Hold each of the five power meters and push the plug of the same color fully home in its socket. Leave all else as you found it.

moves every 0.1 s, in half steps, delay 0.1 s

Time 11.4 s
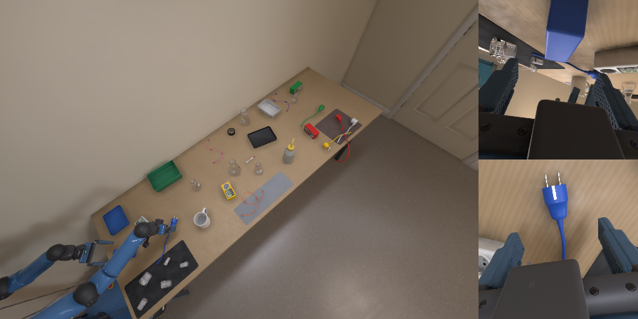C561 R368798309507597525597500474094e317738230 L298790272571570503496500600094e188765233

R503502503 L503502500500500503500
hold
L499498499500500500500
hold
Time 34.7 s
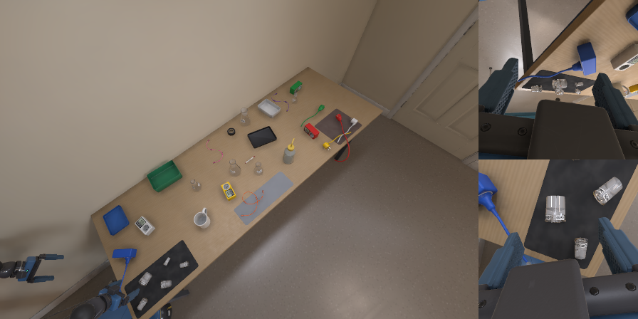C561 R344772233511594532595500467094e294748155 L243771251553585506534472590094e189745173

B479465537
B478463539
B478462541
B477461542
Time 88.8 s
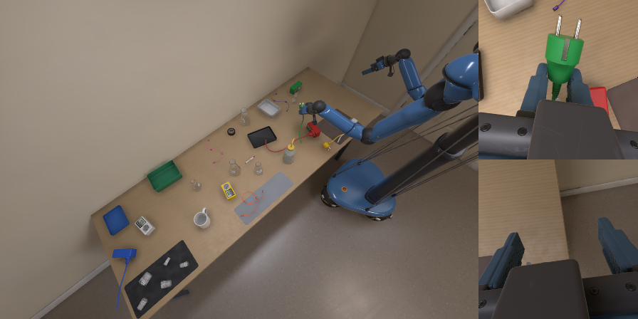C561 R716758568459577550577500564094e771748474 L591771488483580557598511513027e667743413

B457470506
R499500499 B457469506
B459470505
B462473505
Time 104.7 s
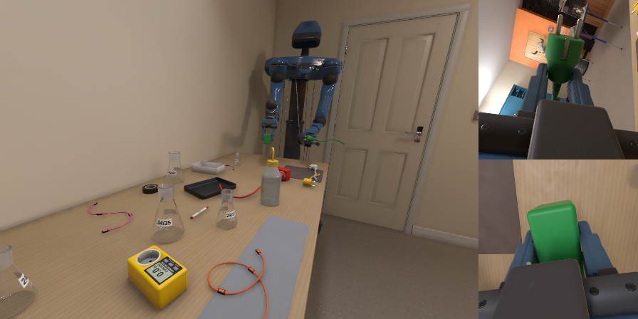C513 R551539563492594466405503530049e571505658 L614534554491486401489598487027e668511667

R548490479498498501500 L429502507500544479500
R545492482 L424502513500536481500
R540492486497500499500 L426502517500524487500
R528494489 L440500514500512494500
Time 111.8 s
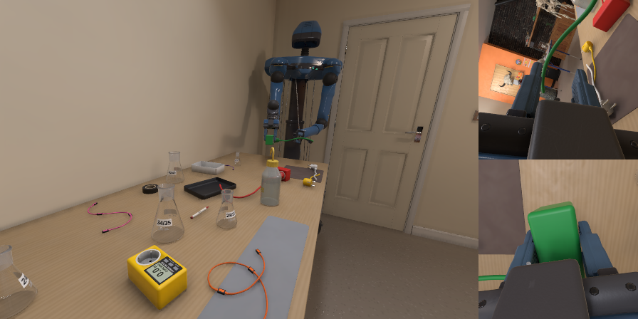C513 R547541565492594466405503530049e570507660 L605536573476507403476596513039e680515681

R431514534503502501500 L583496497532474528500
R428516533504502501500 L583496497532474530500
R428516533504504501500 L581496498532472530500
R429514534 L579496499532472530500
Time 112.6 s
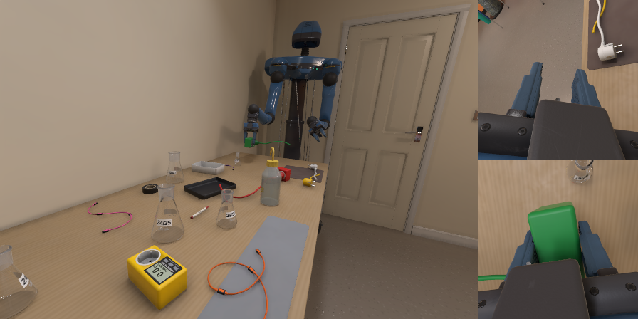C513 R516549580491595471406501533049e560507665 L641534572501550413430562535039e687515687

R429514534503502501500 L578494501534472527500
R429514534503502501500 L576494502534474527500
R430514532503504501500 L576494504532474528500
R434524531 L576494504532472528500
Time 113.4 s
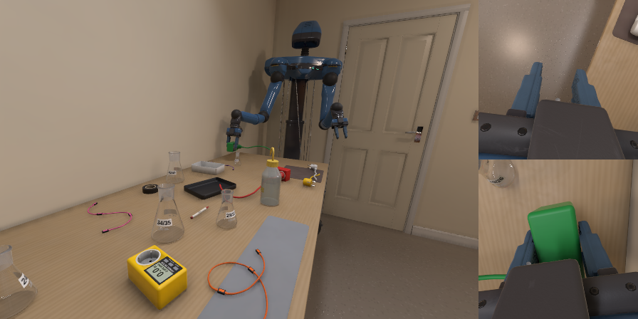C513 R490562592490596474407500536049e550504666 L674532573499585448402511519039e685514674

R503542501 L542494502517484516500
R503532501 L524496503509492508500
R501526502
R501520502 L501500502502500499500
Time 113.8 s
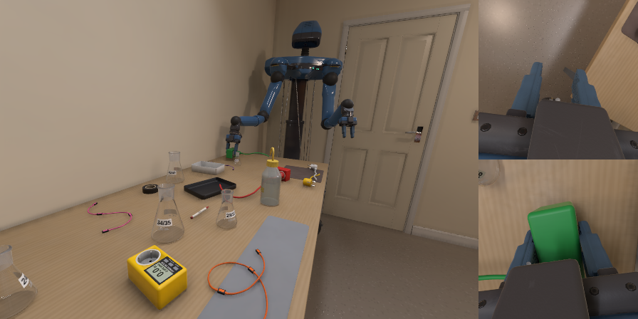C513 R490572592489596475407499536049e550504666 L681531573495590458401500511039e686513670

R501516502 L500500500
R500510500
R500508500
hold
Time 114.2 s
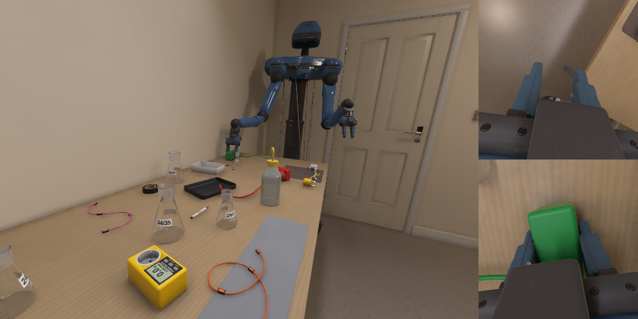C513 R489575593489596475407499536049e549504665 L681531573496591458401500511039e686513669

hold
hold
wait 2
L500502500
hold
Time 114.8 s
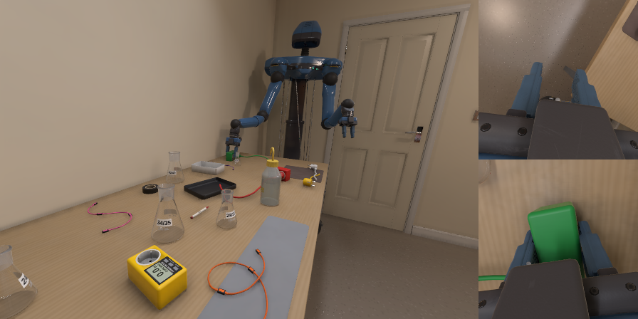C513 R489575593489596475407499536049e549504665 L681531573496591458401500511039e686513669

hold
hold
R500502500500500500518
hold
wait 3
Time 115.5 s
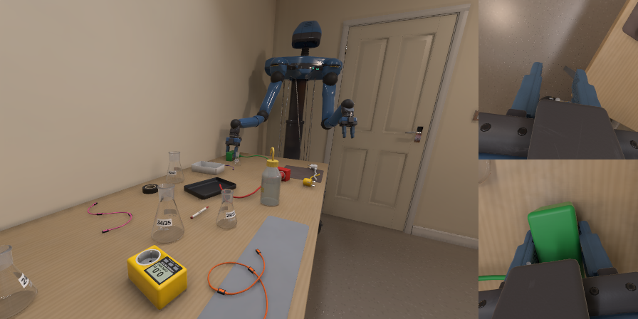C513 R490576593490596475407499536059e549504665 L681531573496591458401500511039e686513669

hold
hold
L501498502
hold
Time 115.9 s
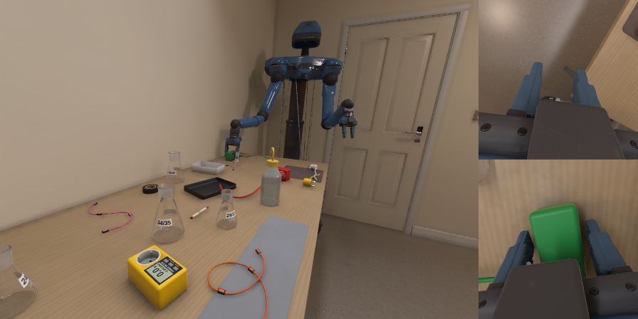C513 R489576593489596475407499536067e549504665 L681531573496591458401500511039e686513669

hold
R501492502
R504476507
R505452511
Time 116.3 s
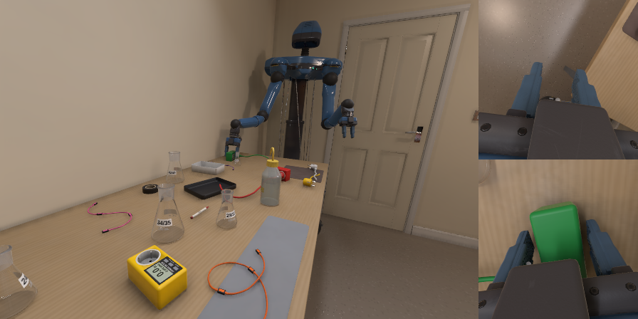C513 R490574593489596475407499536067e550504666 L681531573496591458401500511039e686513669

R504424511
R504412511
R502416508
R501426504
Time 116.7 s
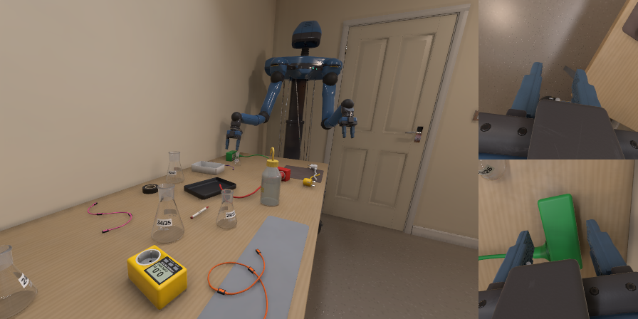C513 R491558595489596474407499536067e552506668 L681531573496591458401500511039e686513669

R501436502
R501454502
hold
R500494500
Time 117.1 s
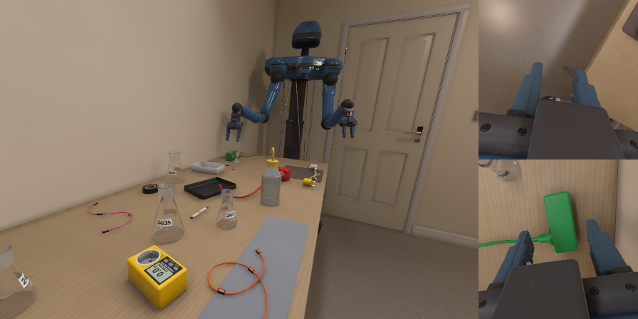C513 R491546596489596475407499536067e551505668 L681531573496591458401500511039e686513669

hold
hold
R525496494494498500527 L504502505501508496540
R553492490486494502500 L510504512501520491540
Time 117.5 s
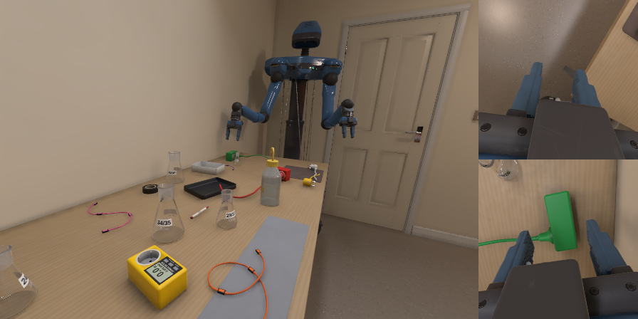C513 R491546596489596474407499536067e552506669 L681531573496591458401501512039e686513670

R579488486478488505500 L516506518501530489540
R599484482475486506500 L519508521502536485540
R605482482473486506500 L522510523503540482540
R607482480472486504500 L520510523503540482529
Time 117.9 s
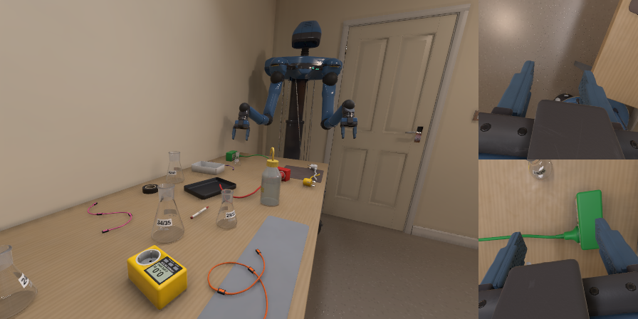C513 R510543592489590458404501527094e565512679 L684533577495592461407510535072e687514673

R605482480472486504500 L520508523503540482500
R603482481472486504500 L517508522503540482500
R597484483475486506500 L517508520504536484500
R587484484478488505500 L516508518502532487500
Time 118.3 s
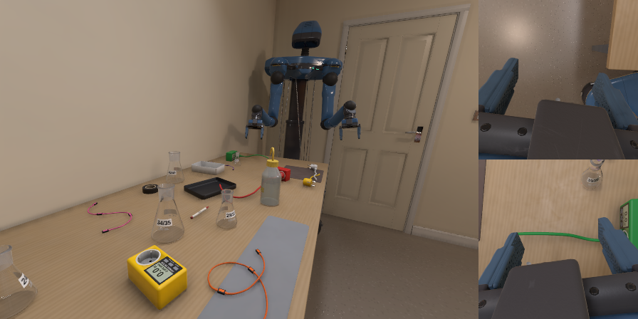C513 R533539587490579439401501517094e576515692 L689535582496593464424520562094e687514676

R567486488482490503500 L513506515503526489500
R546492492486492502500 L509504510502518493500
R524496495 L504502505501508496500
hold
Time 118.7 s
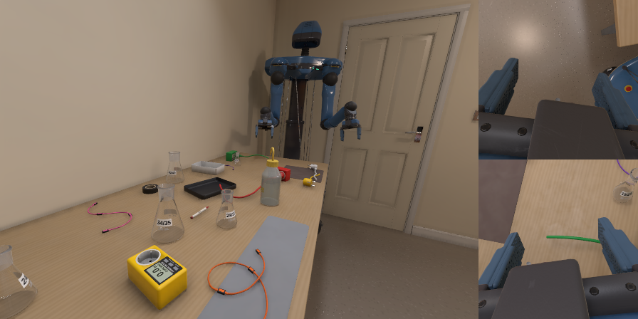C513 R546537585492571430401500510094e579515698 L691536585496594466437524574094e687515677

L498498501500500500500
hold
R501500502
R501500502 B500503496
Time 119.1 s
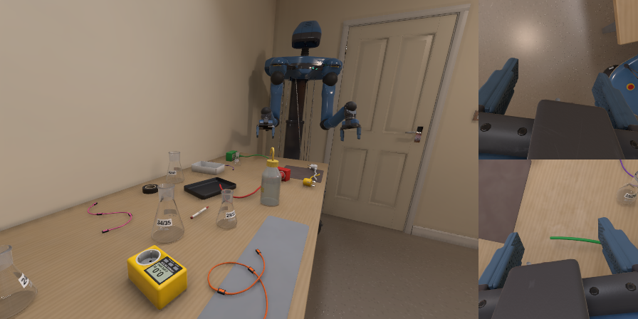C513 R546537585493571430401500510094e579515698 L691536585496594466437525574094e687515677

L500500500 B499508489
B498515481
B498521474
B498526466
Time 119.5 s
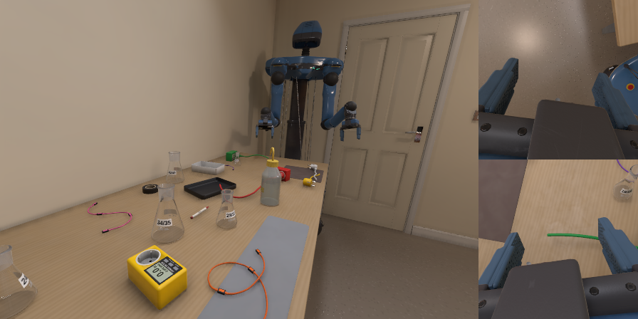C513 R545537589490571430401500515094e585515701 L690536583495594466441525577094e691515674

B497531459
B497536453
B497541447
B497545441
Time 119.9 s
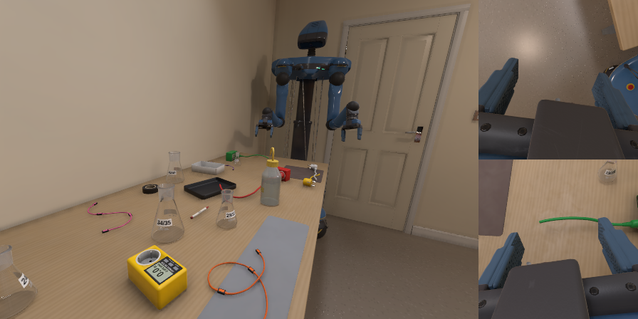C513 R545537601481571432404500527094e599515708 L687536576491594467451525584094e701515666

B496548437
B496551433
B497553430
B497555427
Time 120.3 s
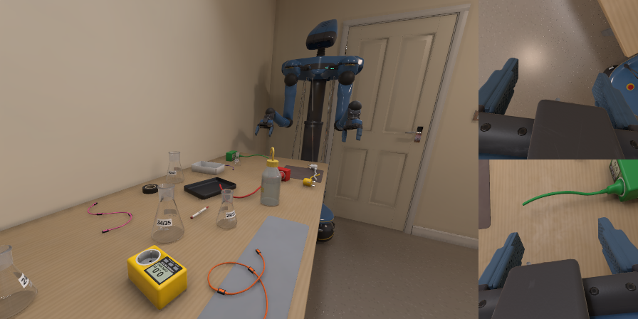C513 R546537620468571437411500546094e621515713 L681536567484594469469525592094e712515652

B497557426
B497558425
B497557425
B497556426
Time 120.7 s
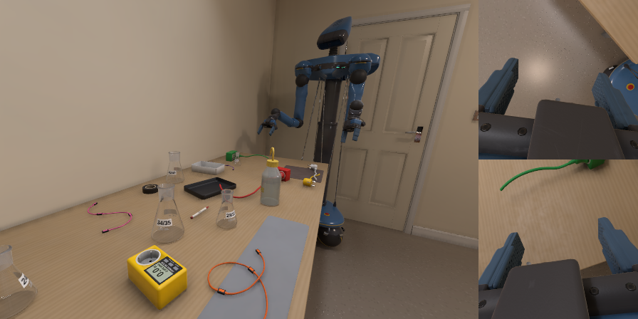C513 R553537640454571446424500565094e647515714 L672536558478594474490525596094e722515633

B497555427
B497553430
B496550434
B496547438
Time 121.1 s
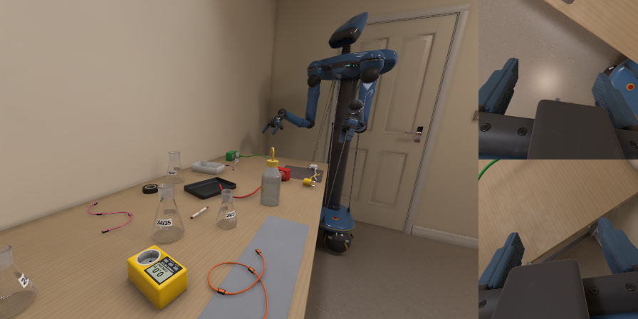C513 R563537657443571458440500580094e671515709 L661536551473594479512525596094e726515615

B497544442
B497540448
B497535454
L498500501 B497530460
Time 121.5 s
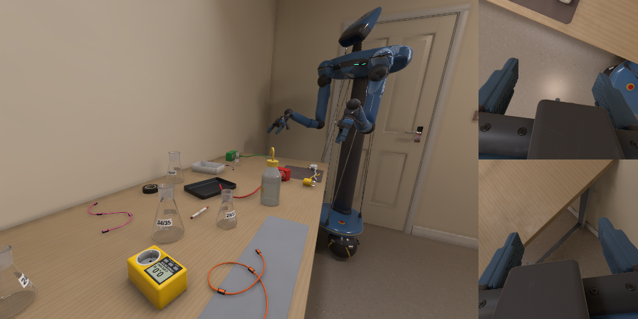C513 R574536669437571468454500589094e688515703 L652536548469594485528524593094e727515600

B498524468
B498518475
B499513483
B499507491
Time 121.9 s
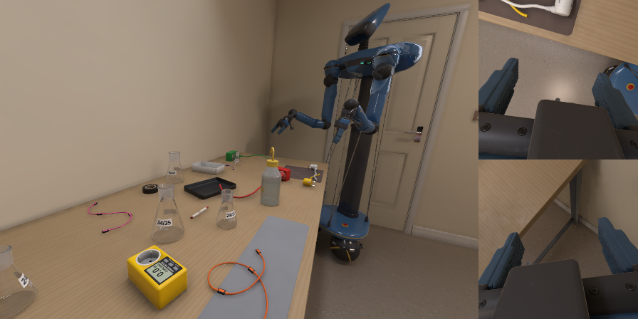C513 R580537675434571474463500593094e696515698 L647536547468594487537524590094e727515593

hold
hold
hold
hold
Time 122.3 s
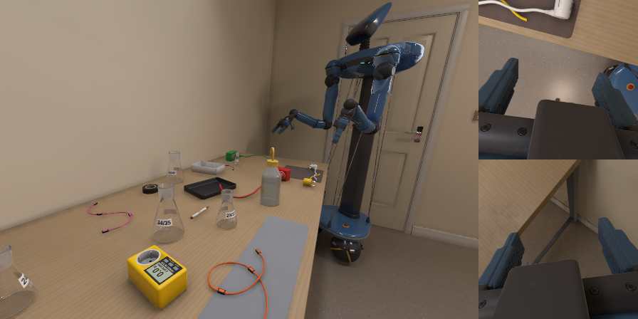C513 R580537676434571474464500593094e696515698 L646536547468594488537524589094e727515592

hold
hold
L487516498503500495500
L470534499505500490500
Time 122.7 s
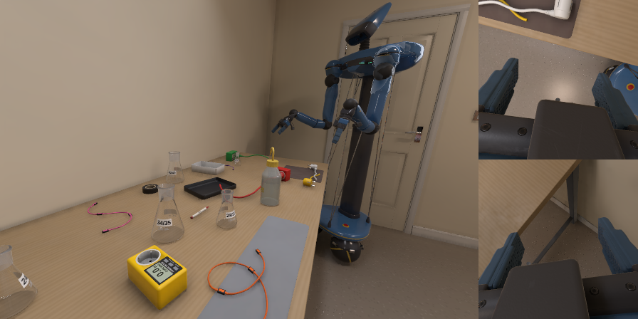C513 R580537675434571474464500593094e696515698 L646536547468594488537524590094e725514592

L455552497508500485500
L446564496509502481500
L442568495508502479500
L442566495508502479500
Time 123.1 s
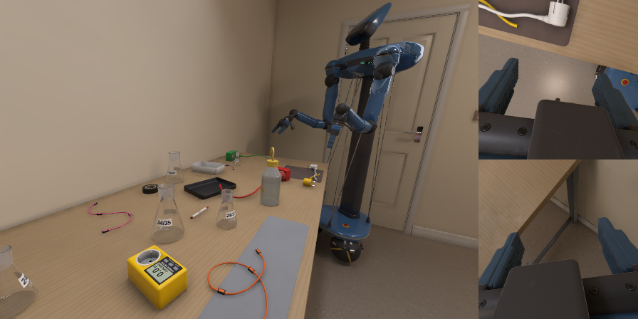C513 R580537676434571474464500593094e696515698 L636549546481598494541514590094e713512586

L446562496509500481500
L453554498508500485500
L466540498507500487500
L476526497504500492500
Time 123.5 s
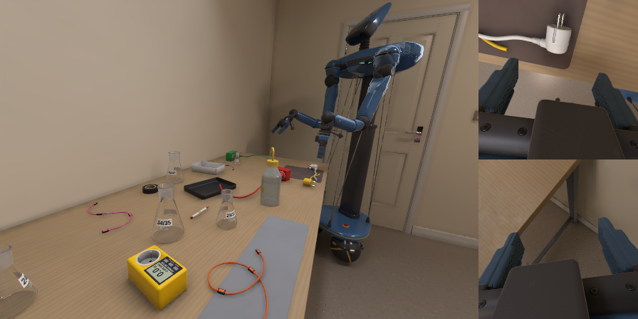C513 R580537675434571475464500593094e696515698 L625562545495600500542502591094e698505580

L487514498501500497500
hold
hold
hold
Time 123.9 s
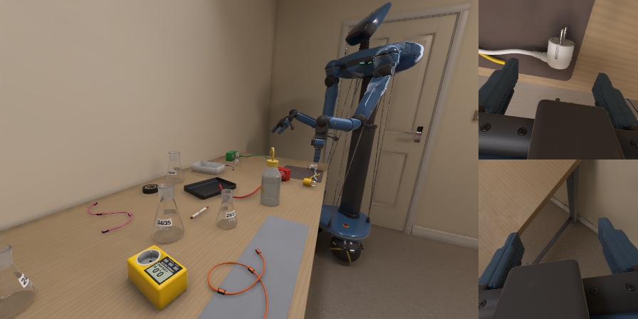C513 R580537675434571474464500593094e696515698 L622565545498600501542500591094e696504579

L493508504499498498460
L483522507499496496500
L478534509496496495500
L478544511496496495500
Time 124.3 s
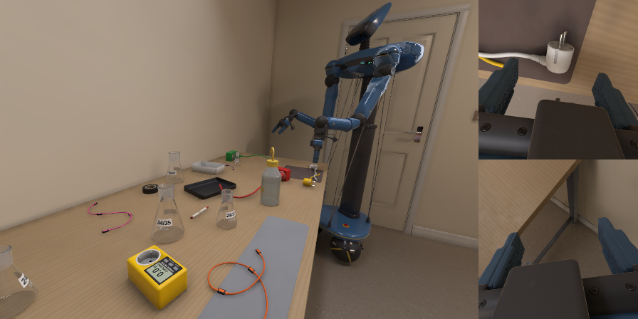C513 R580537675434571474464500593094e696515698 L620568546500600500540500591088e692502579

L482544510499496498500
L489540505500498500500
L496532501
L498520501
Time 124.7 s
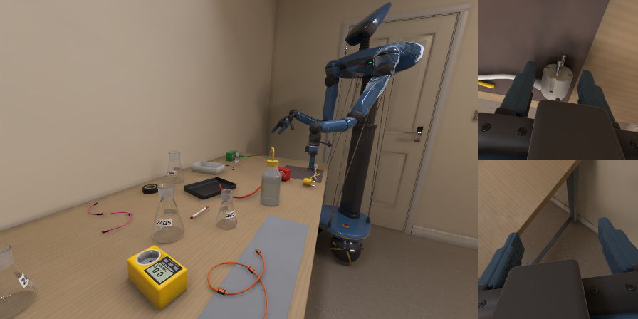C513 R580537675434571474464500593094e696515698 L617578548502600499539500592054e687499578

hold
hold
L500500500
hold
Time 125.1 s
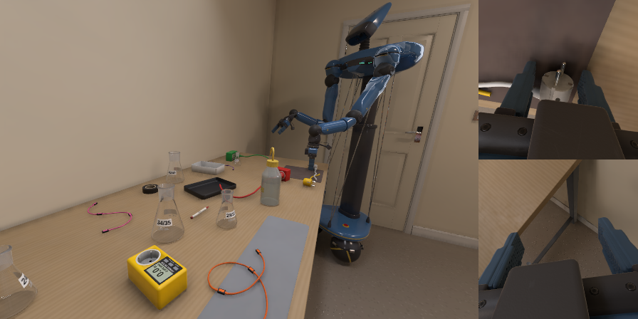C513 R580537675434571474464500593094e696515698 L616580548502600499539500592054e686499578

L500500500500500500460
L500498500500500500460
L500498500500500500460
hold
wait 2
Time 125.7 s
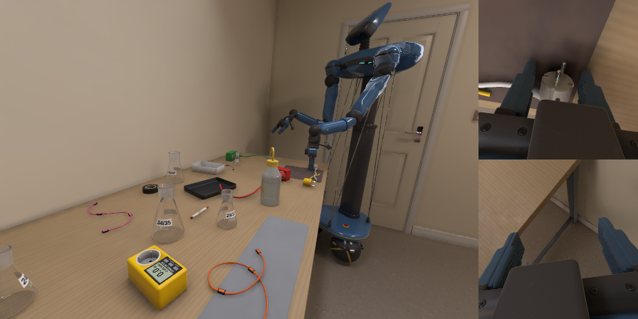C513 R580537675434571474464500593094e696515698 L616580548502600499539500592054e686499578

hold
L500500500500500500460
L500500500500500500490
L502500499500500500490
L502500499500500500490
